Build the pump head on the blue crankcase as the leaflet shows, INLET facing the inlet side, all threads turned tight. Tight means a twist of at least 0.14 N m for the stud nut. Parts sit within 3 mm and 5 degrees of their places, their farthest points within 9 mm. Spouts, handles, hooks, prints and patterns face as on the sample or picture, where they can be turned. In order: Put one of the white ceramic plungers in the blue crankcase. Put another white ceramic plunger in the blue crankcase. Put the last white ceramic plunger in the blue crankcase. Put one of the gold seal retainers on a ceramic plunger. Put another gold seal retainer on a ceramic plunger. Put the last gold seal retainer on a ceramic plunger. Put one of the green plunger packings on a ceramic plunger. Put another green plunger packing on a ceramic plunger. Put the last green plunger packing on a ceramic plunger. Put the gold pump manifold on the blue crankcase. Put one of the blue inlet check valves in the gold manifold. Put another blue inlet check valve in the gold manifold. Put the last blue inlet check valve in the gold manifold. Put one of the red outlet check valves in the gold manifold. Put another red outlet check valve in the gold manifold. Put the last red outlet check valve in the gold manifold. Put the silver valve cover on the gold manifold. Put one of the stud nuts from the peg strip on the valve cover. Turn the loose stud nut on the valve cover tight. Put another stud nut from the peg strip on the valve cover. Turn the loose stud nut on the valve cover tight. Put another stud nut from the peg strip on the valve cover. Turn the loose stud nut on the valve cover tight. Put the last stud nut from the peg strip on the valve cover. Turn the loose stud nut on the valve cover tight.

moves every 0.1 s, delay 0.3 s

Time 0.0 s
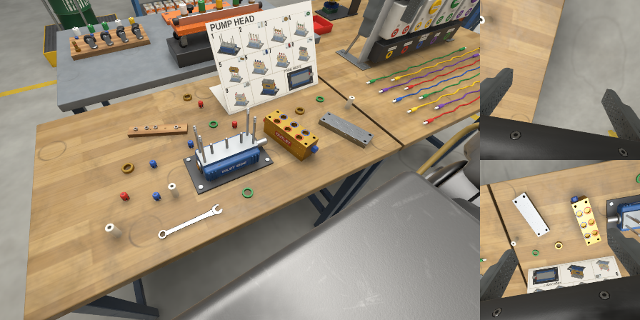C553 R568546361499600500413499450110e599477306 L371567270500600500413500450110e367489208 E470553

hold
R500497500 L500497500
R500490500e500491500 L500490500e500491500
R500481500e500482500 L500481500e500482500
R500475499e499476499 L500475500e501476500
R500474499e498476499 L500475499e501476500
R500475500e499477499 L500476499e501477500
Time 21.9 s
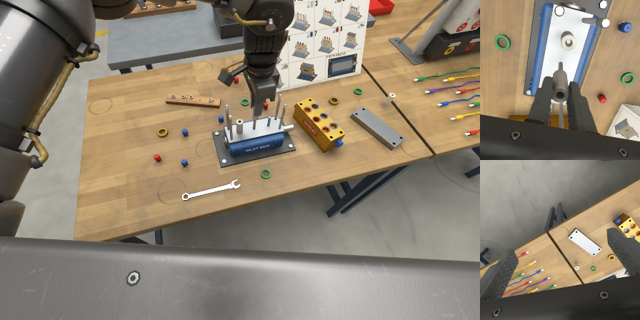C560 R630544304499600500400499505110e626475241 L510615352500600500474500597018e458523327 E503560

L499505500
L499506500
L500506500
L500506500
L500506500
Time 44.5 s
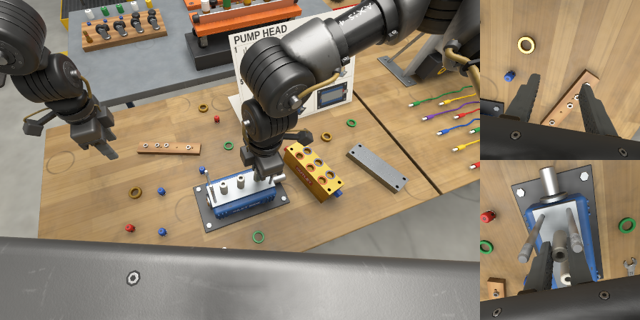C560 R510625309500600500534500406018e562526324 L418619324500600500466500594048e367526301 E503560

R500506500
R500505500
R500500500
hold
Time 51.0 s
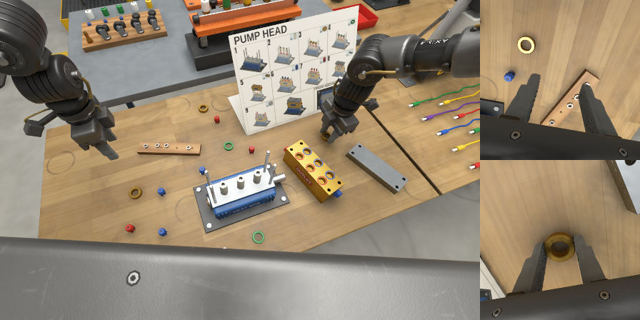C560 R571650356500600501534501406035e604544318 L418619324500600500466500594048e366527301 E503560

R465454475
R462457472
R459460470
R457463469
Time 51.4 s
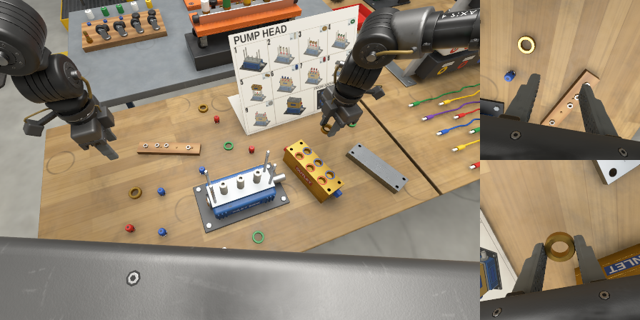C560 R564634351500600501534501406035e604533316 L418619324500600500466500594048e366526301 E503560

R456467468e474474502
R454470467e469476503
R453473466e466478503
R452475465e462480503
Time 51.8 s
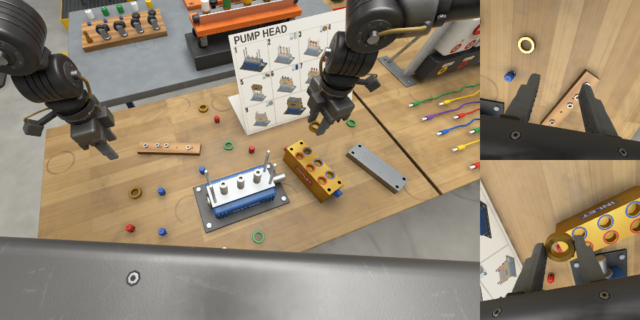C560 R548617340500600501534501406035e598522316 L418619324500600500466500594048e366526301 E503560

R450480464e457483503
R449486464e453487503
R451496465e453495504
R454505467e451502504
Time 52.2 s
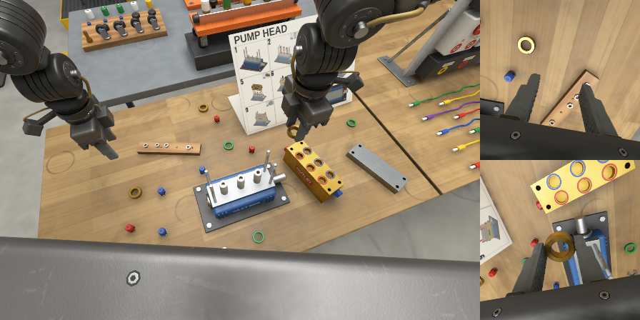C560 R529606326500600501534501406035e585512318 L418618324500600500466500594048e367526301 E503560

R462516472e456511505
R471524479e462518505
R481531486e473524507
R489532492e482526507
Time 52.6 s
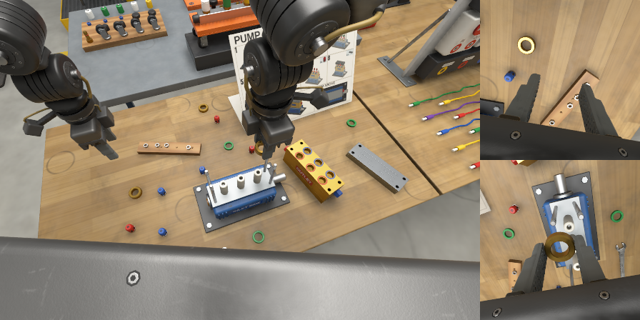C560 R509603312501600501534501406035e565509319 L418619324500600500466500594048e367526301 E503560

R495526496e489520505
R499519499
R500509500
hold
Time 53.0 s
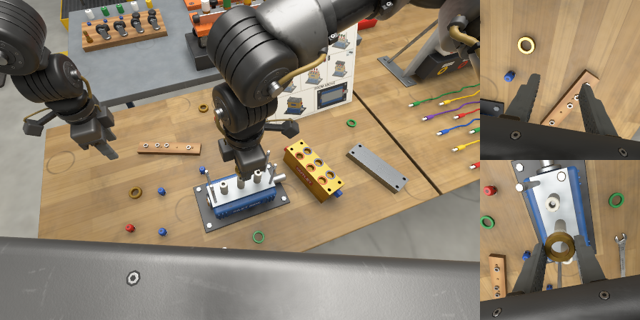C560 R500615305500600500534500406035e552518321 L418619324500600500466500594048e367526301 E503560

R500500500
hold
hold
R500501500
R500503500
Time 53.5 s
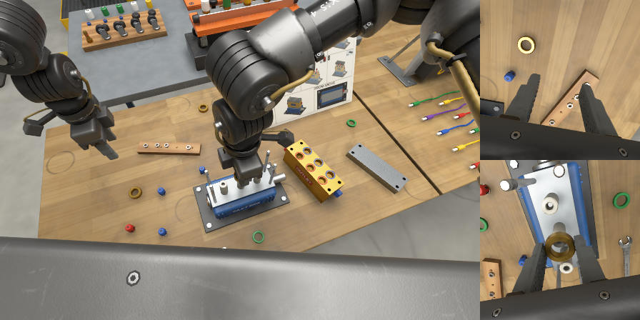C560 R499620305500600501534500406035e551522322 L418619324500600500466500594048e367526301 E503560

R500505500
R500505501
R500506501
R500506500
R500506499
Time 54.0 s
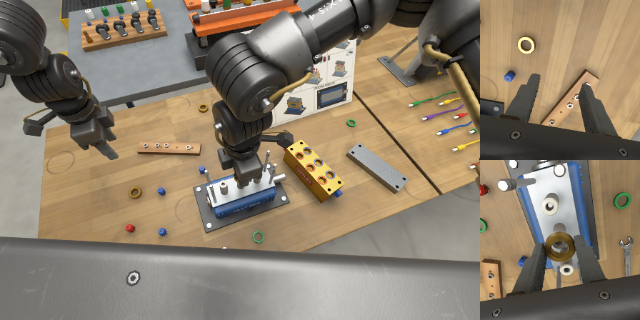C560 R499621305500600500534500406035e550523322 L418619324500600500466500594048e367526301 E503560

R500505499
R500506500
R500506500
R500506500
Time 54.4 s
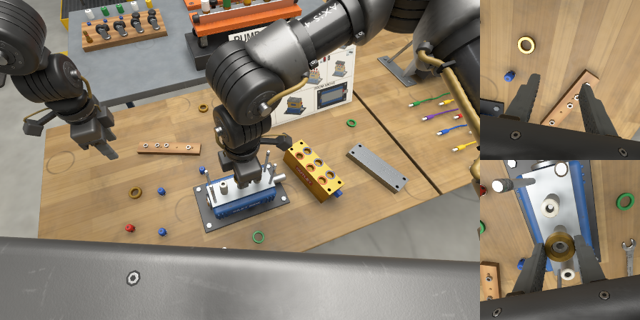C560 R499623305500600501534500406035e550525323 L418619324500600500466500594048e367526301 E503560

R500505500
R500505500
R500506499
R501506499
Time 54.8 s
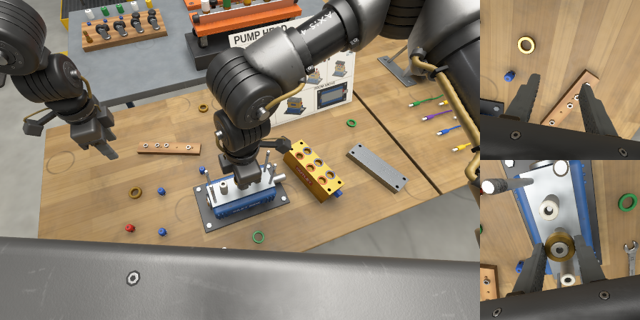C560 R499626305500600501534500406035e549527323 L418619324500600500466500594048e367526301 E503560

R501506500
R500506500
R500506500
R500506500
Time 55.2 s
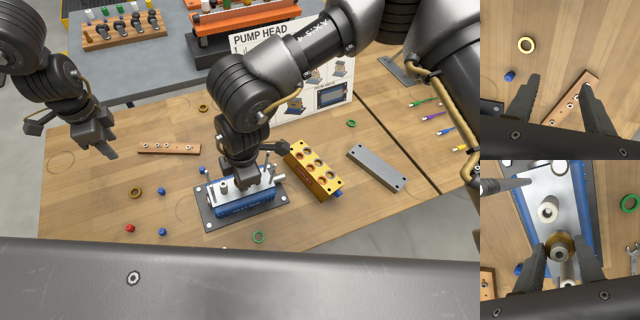C560 R499629305500600500534500406035e549529324 L418619324500600500466500594048e367526301 E503560

R500506500
R500505500
R500505500
R500506500
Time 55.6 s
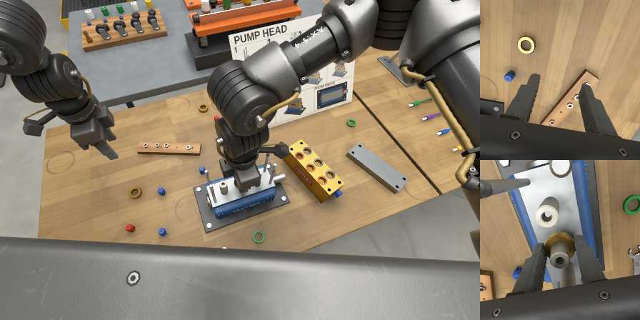C560 R499631305500600501534500406035e549532324 L418619324500600500466500594048e367526301 E503560

R500506500
R500506500
R501506499
R501505499
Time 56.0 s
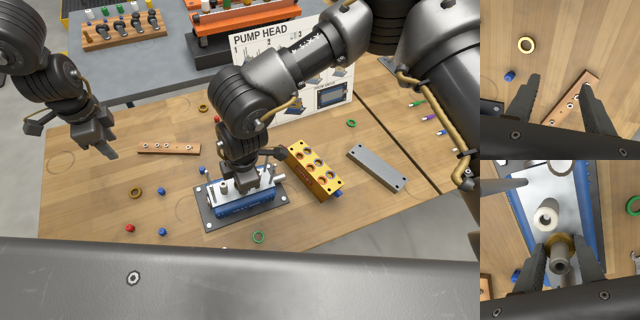C560 R499634305500600501534500406035e548534324 L418619324500600500466500594048e367526301 E503560

R500500500
hold
hold
hold
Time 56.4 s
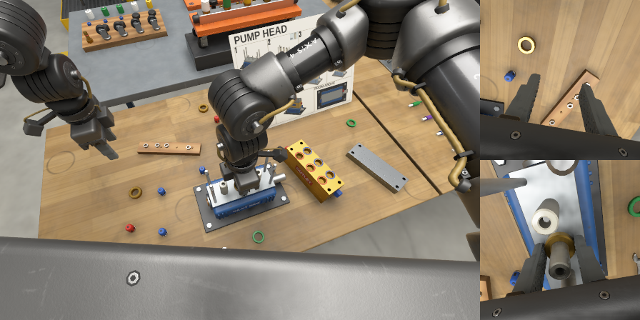C560 R499635305500600501534500406035e548535325 L418619324500600501466500594048e367526302 E503560

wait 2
R501500499499500500510 L501503496
R501499499499500500509 L502508491499500501500
R501495500 L504518484499500502500
R500488500 L506527479499500503500
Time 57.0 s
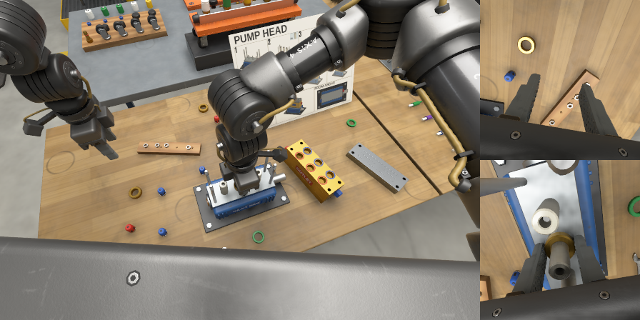C560 R499635305500600501534500406035e548535324 L418619324500600500466500594048e367526301 E503560

R500476500 L507534475499500503500
R500466500 L507536474499500504500
R502458500 L506535476499500503500
R507455500 L505531480499500502500e514521514
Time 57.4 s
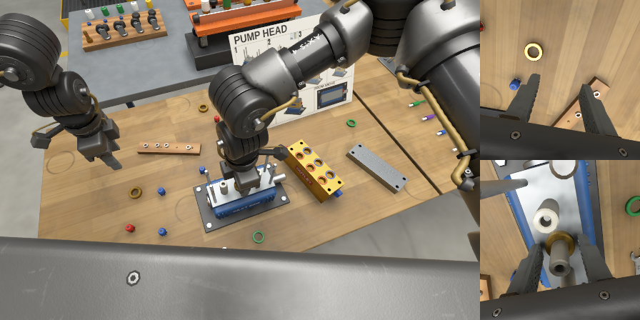C560 R499633305500600500534500406044e549533324 L419625318498600499466500594048e368530304 E503560

R516458501 L504523487499500501500e511515510
R526464502 L502515492500500501500e508512507
R540471504 L502507497e503509503
R551478505 L501502499e500504500
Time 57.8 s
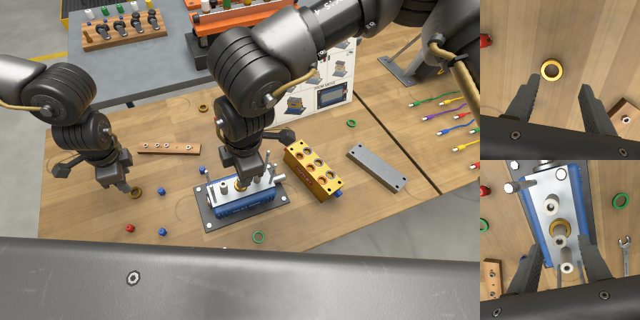C560 R500617305500600500534500406044e553521322 L422640309494600498466500594048e374540311 E503560

R558486505500500500500
R560492505e563493486
R560498505e563498484
R560503506e562504481
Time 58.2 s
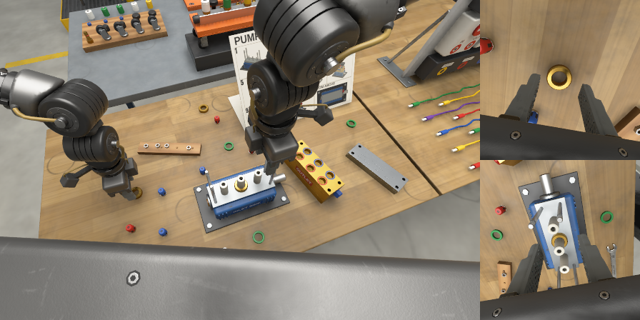C560 R515604307500600500534500406044e571511319 L423644307493600498466500594048e376544313 E503560

R560507506
R560510506
R559514505e555516474
R557518504e549510471
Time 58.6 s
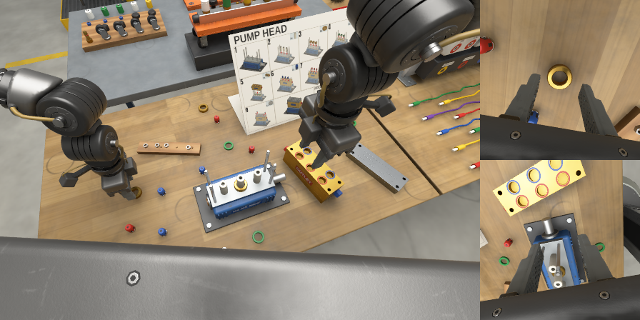C560 R540602309500600500534500406044e597510313 L423644307493600498466500594048e376544313 E503560

R550519504e540510473
R541520504e532515478
R533521504
R526522503
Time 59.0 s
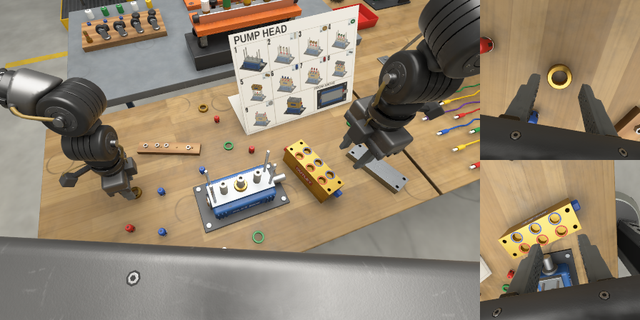C560 R564608311499600500534500406044e620516302 L422644307493600498466500594048e376544313 E503560

R516519502
R508515500
R502508500
hold
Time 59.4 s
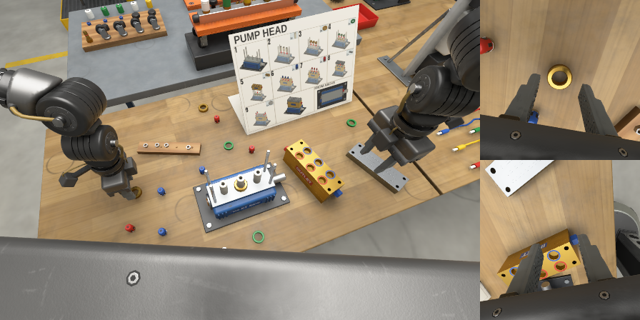C560 R579617313500600500534500406044e631523294 L423643307493600498466500594048e376544313 E503560

R500500500
hold
L500500500
L500502500
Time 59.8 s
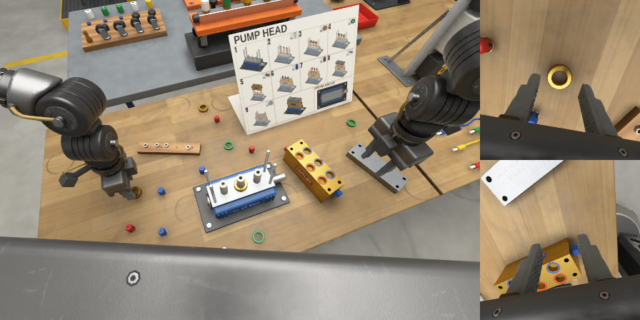C560 R581621313500600500534500406044e632526294 L423643307493600498466500594048e376544313 E503560

L499507500
L499512500
L500517500
L500517499499500501500
L500514500
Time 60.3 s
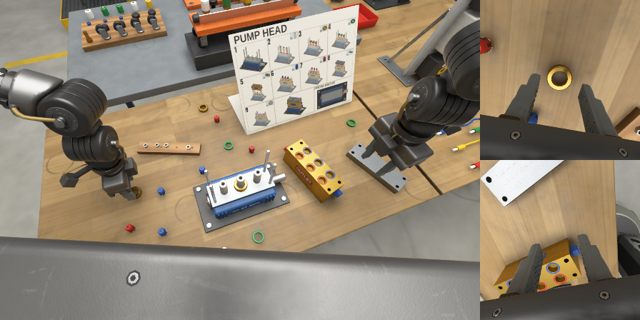C560 R581621313500600500534500406044e632526294 L422645307493600498466500594048e376545313 E503560

L500509500500500500500
L500504500
hold
hold
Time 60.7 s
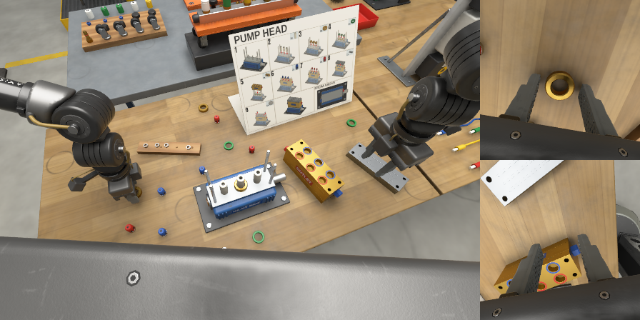C560 R581621313500600500534500406044e633526294 L422651307492600497466500594048e377550313 E503560

L500500500500500500460
L500500500500500500460
L500500500500500500460
L500500499500500500463
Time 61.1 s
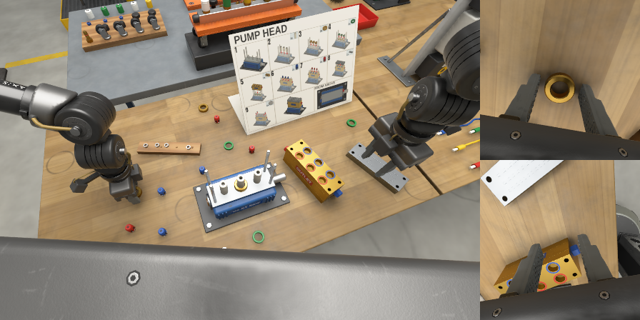C560 R581621313500600500534500406044e633526294 L422652307492600497466500594048e377551313 E503560

hold
hold
L500500500
hold
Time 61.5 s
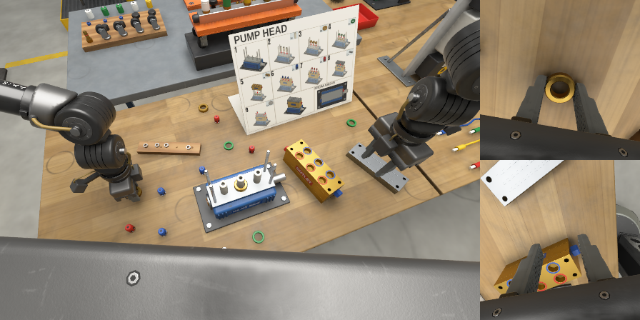C560 R581621313500600500534500406044e633526294 L422652307492600497466500594034e377551313 E503560

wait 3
L500495500
L501488501
L506478502
L513470504e513475509
L524463507e522467515
L533458508e532463518
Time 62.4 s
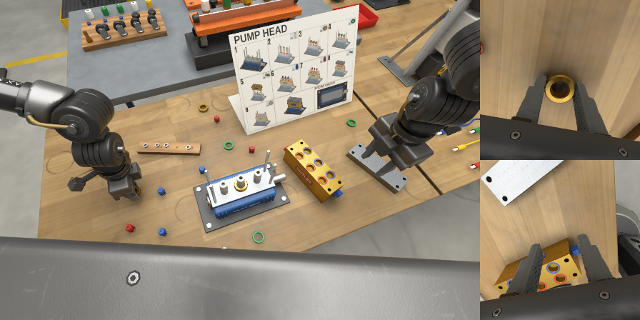C560 R581621313500600500534500406044e633526294 L423649307492600497466500594034e377549313 E503560

L538457508e538461518
L541458507
L544459505
L546460502
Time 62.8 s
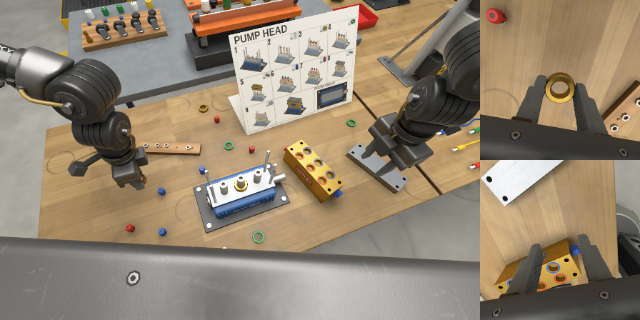C560 R581621313500600500534500406044e632526294 L433634309492600497466500594034e385537318 E503560

L547462499
L549464497
L550466493e548468499
L550470489e548471497
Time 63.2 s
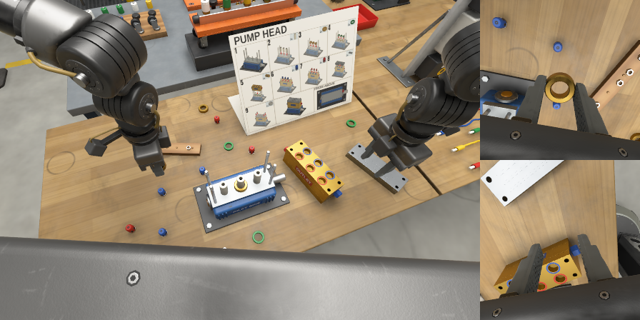C560 R581621313500600500534500406044e632526294 L451618311492600497466500594034e402522324 E503560

L549477485e549478497
L547484483e547487498
L539496484e542497499
L529507487e535505501
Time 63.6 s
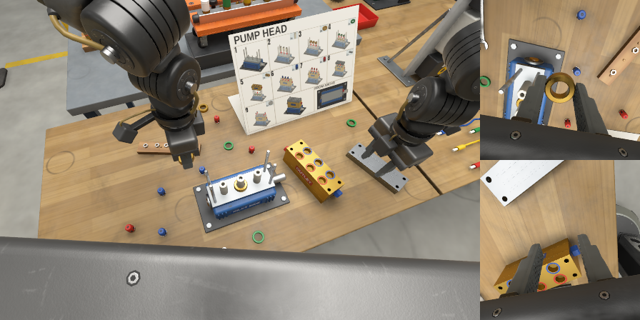C560 R581621313500600500534500406044e632526294 L471604308492600497466500594034e421509324 E503560

L519519491
L511528495
L504533498
L501533499
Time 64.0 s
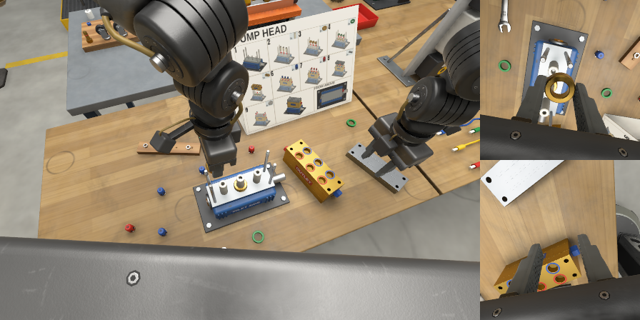C560 R581621313500600500534500406044e632526294 L486604302492600497466500594034e439506324 E503560

L500526499
L499517500
L499508500
hold
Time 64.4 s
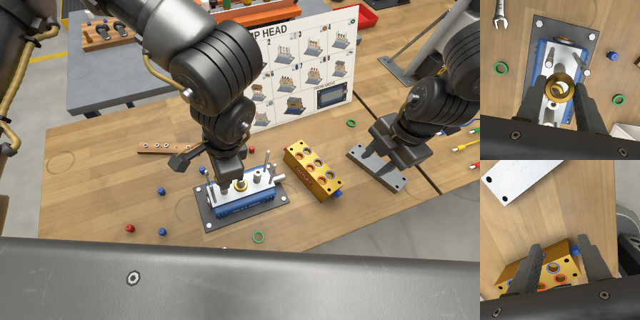C560 R581621313500600500534500406044e632526294 L488617301492600497466500594034e446517327 E503560

hold
L500500500
L500502500
L500504500
L500505500
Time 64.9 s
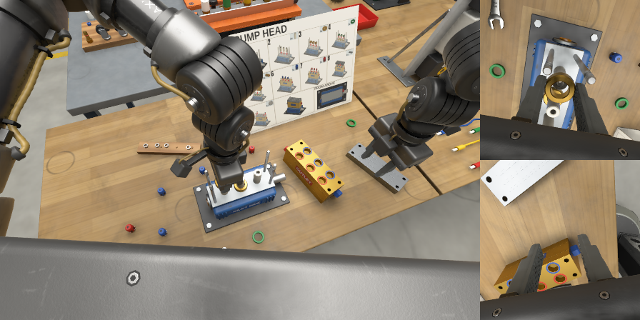C560 R581621313500600500534500406044e632526294 L488620301492600497466500594034e447521328 E503560

L500506500
L500506500
L499506500
L499505500
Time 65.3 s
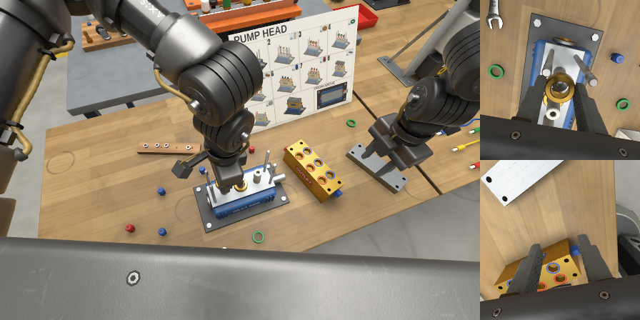C560 R581621313500600500534500406044e632526294 L488622301492600497466500594034e447523329 E503560

L500506500
L500506500
L500506500
L500505500
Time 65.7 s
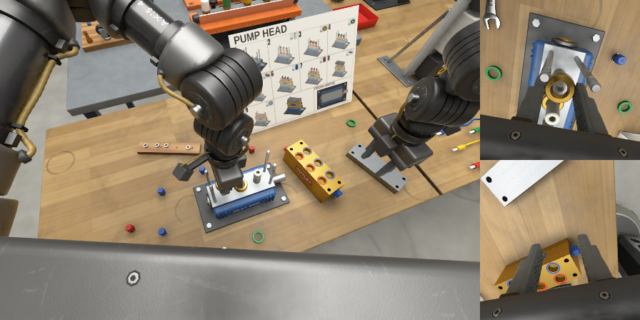C560 R581621313500600500534500406044e632526294 L488624301492600497466500594034e448525329 E503560

L500505500
L500506500
L500506500
L500506500e504502499
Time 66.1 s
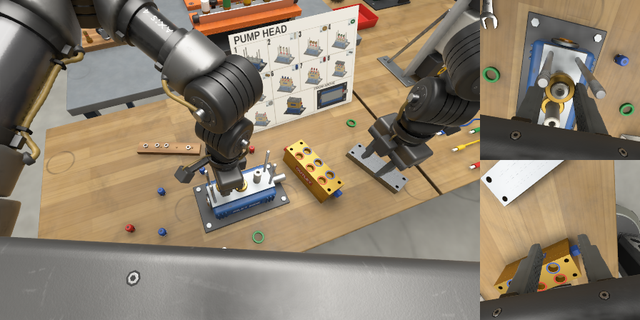C560 R581621313500600500534500406044e632526294 L488627301492600497466500594034e448527330 E503560

L500506500
L500505499
L500505499
L499506500
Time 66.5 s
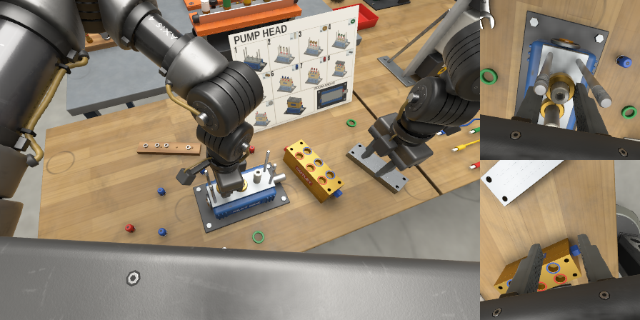C560 R581621313500600500534500406044e632526294 L488629301492600497466500594034e449529330 E503560

L499506500
L500506500
L500506500
L500505500
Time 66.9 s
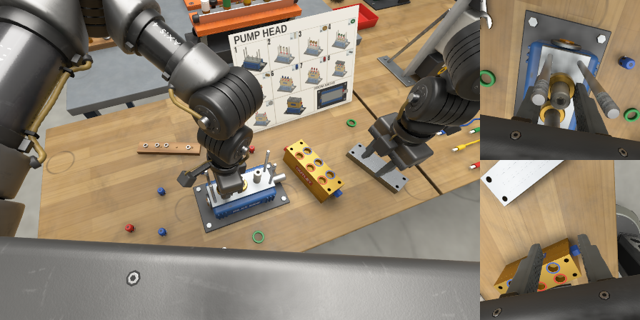C560 R581621313500600500534500406044e632526294 L488632301492600497466500594034e449531330 E503560

L500505500
L500506500
L500506500
L500500500
